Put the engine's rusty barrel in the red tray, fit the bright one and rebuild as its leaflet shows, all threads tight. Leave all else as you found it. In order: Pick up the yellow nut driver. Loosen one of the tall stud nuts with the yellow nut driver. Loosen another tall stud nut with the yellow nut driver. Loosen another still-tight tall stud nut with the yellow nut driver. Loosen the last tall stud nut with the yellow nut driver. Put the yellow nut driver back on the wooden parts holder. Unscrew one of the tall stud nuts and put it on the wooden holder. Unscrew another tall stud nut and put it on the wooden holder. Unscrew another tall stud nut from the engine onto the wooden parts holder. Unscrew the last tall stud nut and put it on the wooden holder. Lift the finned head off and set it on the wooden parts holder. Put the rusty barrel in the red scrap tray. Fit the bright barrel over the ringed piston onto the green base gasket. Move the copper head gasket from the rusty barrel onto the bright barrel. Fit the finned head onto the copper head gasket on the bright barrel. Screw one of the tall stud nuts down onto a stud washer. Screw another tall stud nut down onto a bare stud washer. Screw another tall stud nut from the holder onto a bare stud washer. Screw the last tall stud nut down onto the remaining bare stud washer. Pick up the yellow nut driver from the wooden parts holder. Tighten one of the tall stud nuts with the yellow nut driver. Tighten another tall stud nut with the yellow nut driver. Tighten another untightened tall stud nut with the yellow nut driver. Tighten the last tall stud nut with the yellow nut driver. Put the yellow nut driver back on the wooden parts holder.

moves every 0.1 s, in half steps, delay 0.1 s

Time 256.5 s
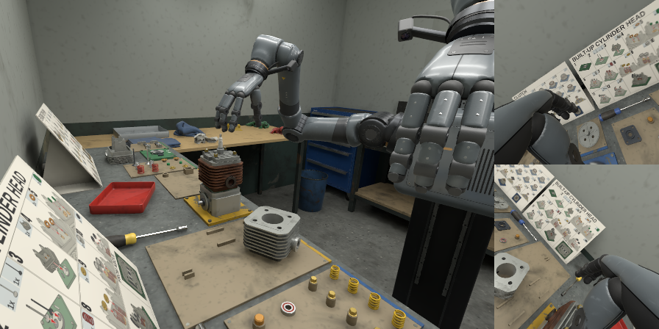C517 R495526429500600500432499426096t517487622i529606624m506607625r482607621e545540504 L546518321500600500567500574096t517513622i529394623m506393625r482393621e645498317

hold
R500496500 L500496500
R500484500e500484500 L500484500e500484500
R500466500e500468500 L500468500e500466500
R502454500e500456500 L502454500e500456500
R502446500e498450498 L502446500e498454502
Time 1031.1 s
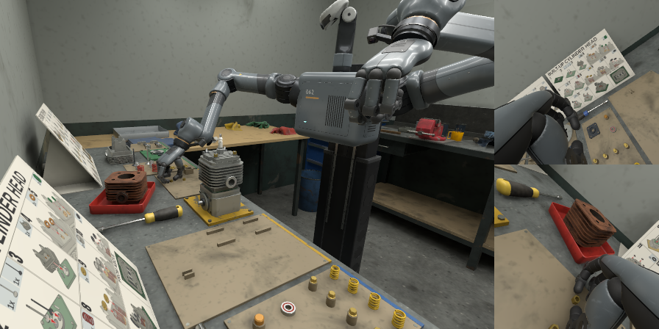C517 R426594492500600500426500432008t517529608i525563609m506544575r487540567e475500580 L547514359500600500577500564006t517470608i525438609m506456575r487460566e650481406

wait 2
Rt500503500i500496500
Rt500504500i500495500
Rt500504500i500495500
Rt500503500i500495500
Ri500495500
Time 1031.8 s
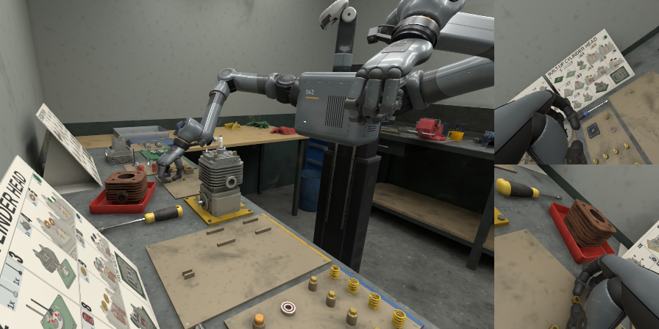C517 R426594492500600500426500432001t517533608i525558609m506544575r487540567e475500580 L547514359500600500577500564006t517470608i525438609m506456575r487460566e650481406

Rt500503500i500495500
Rt500500499i500499499m500500499r500500499
Rt501502498i500498498m500500497r500500497
Rt501503498i500497497
Rt501505498i500495498m500500497r500500497
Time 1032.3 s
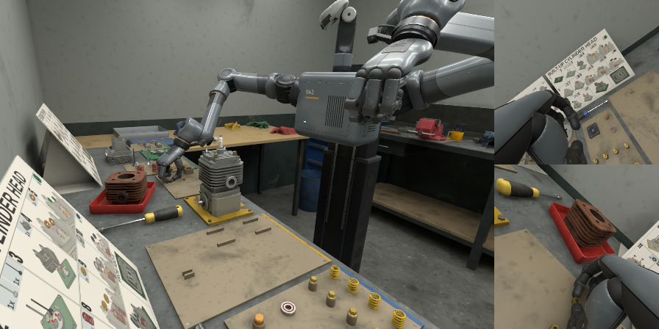C517 R426594492500600500426500432000t517534607i525555608m506544573r487540565e475500580 L547514359500600500577500564006t517470608i525438609m506456575r487460566e650481406

Rm500500497r500500497
Rm500500497r500500497
Rm500500497r500500497
R500496500m500500497r500500497
R500482500
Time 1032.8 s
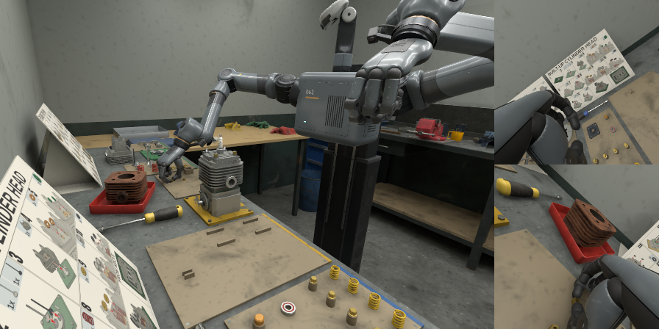C517 R426594492500600500426500432000t517534607i525555609m506544568r487540560e475499580 L546514359500600500577500564006t517470608i525438609m506456575r487460566e650481406

R502466498500498500500t501504499m500500497r500501497
R506450496500492500500
R509438489500482500500m500500497
R513420483500470500500m500501498r500501499
R518404476500460498500
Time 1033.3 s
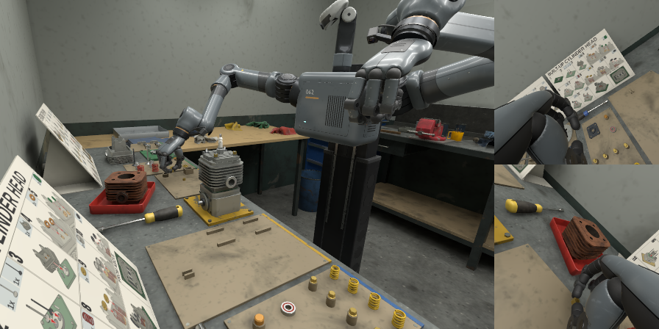C517 R427582490500600500433500425000t517534607i525555609m506544565r487541557e477494582 L547514359500600500577500564006t517470608i525438609m506456575r487460566e650481406

R522398474500454498500
R524396470502452500500
R529398463502450500500
R535404457500446498500
R545420442500440498500
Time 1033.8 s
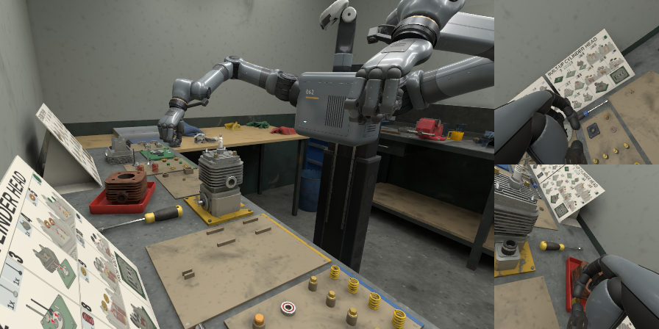C517 R435552481499600500476500403000t517534607i525555609m506545564r487542557e480484582 L547514359500600500577500564006t517470608i525438609m506456575r487460566e650481406

R554436429502436498500e475484446
R562456421502436498500e470488432
R565470414500440498500e467496422
R567484414500444500500
R565492418500450500500
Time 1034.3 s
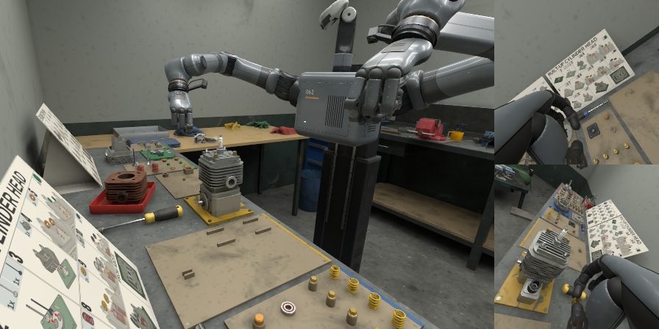C517 R451541459500600500533500406000t517534607i525555609m506545564r487542557e472482564 L547514359500600500577500564006t517470608i525438609m506456575r487460566e650480406

R562500425500458498500
R558504429500468500500e488506427
R549510438500476500500e492506432
R540514450500482500500e496508448
R524522474500490500500e498510470
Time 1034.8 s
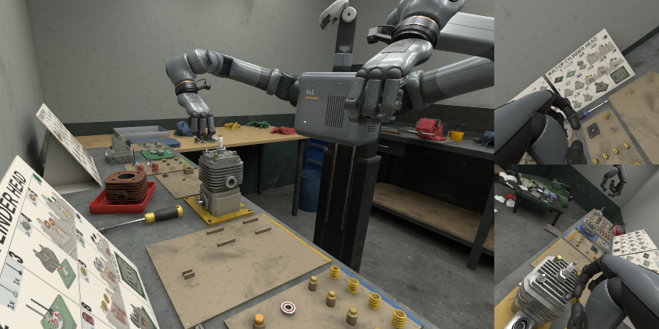C517 R466542441500600501559500419000t517534607i525555609m506545564r487542557e468485544 L547514359500600500577500564006t517470608i525438609m506456575r487460566e650481406

R507524491
R500514500498500500500
hold
hold
hold
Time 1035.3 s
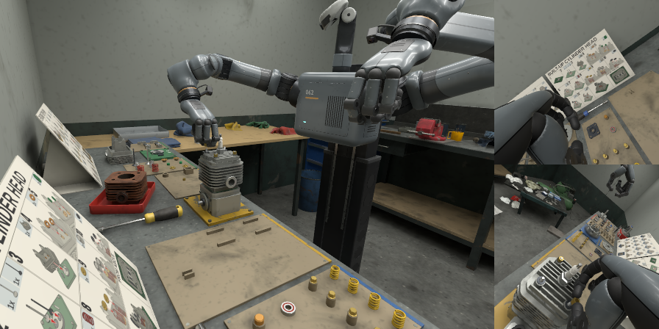C517 R467546440500600500560500420000t517534607i525555609m506545564r487542557e468486543 L546514359500600500577500564006t517470608i525438609m506456575r487460566e650481406

R502506500e498494498 Le502488502
R502510500
R502512500
R500510500
R500504500
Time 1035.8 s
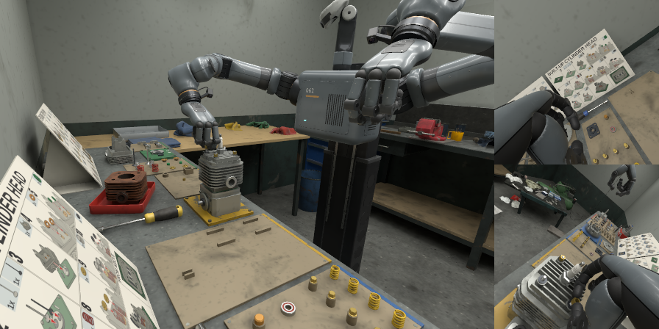C517 R467548440500600500560500420000t517534607i525555609m506545564r487542557e468486543 L546515359500600500577500564006t517470608i525438609m506456575r487460566e650479406

hold
hold
hold
hold
R500502500
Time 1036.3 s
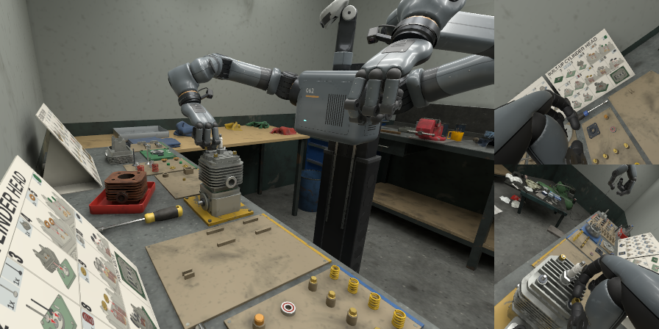C517 R467548440500600500560500420000t517534607i525555609m506545564r487542557e468486543 L547514359500600500577500564006t517470608i525438609m506456575r487460566e650479406

R500504500
R500504502
hold
hold
hold
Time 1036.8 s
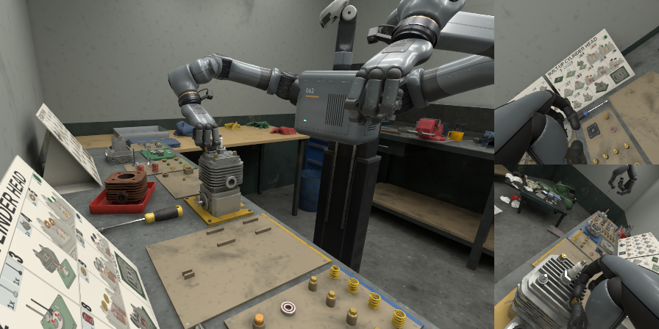C517 R467549440500600500560500420000t517534607i525555609m506545564r487542557e468486543 L547515359500600500577500564006t517470608i525438609m506456575r487460566e650479406

R500500502500504500500
R500500502500512500500
R498500502500540500500
R496502504500568502500e511460537
R498502504500576502500e519440531
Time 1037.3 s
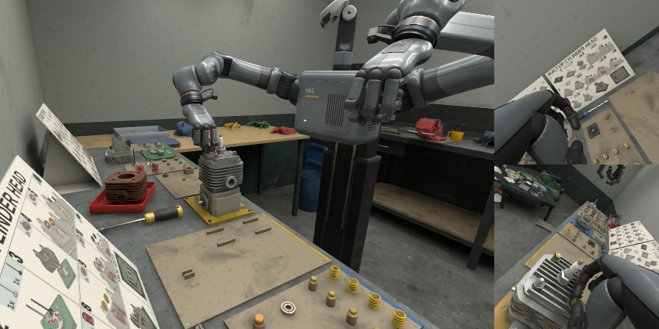C517 R467549440500600501535501406000t517534607i525556609m506545564r487542557e469482547 L547515359500600500577500564006t517470608i525438609m506456575r487460566e650479406

R499500506500574500500
R498500504498570500500t501504499i499494497r500501500
R500500504498570502500e505492514
R500500504498572502500e495516508
R500500504498574500500
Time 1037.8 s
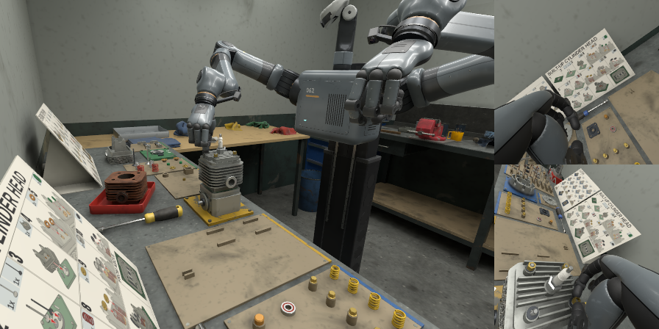C517 R467549441500600501469501405000t516535607i525555609m506545564r486543557e471475551 L547515359500600500577500564006t517470608i525438609m506456575r487460566e650479406

R502500506498584502500
R502500506500594502500
R502500504500598502500e503492436
R504500504500592504500
R504498504500558504500
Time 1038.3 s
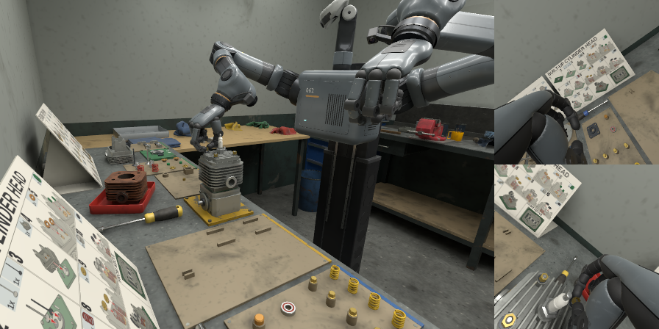C517 R467549441501600500409500459000t517535607i525555609m506545564r486543557e471475538 L547515359500600500577500564006t517470608i525438609m506456575r487460566e650479406

R502498502500522502500
hold
hold
R502500502500496500500t502502499i500495497
R502500502500486500500t500501500i500498499
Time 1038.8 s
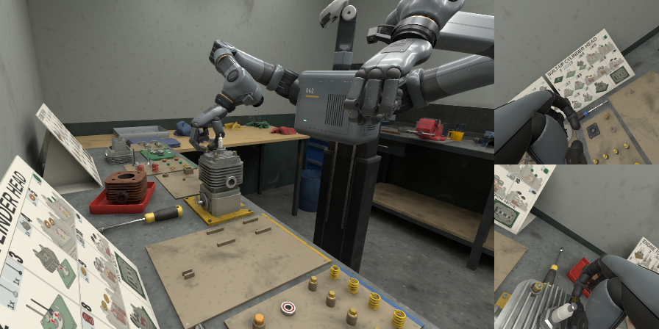C517 R467549441500600500406500467000t517535607i525555609m506545564r486543557e472475536 L546515359500600500577500564006t517470608i525438609m506456575r487460566e650479406

R500500500500452500500t500499500i500501500e497500540
R500500500500420498500t500499500i500501500
R498500500500404498500t500498500i500502500
R498500498500402498500t500497500i500502500e501502556
R498500498500410498500t500495500i501505499m500500502r500499501
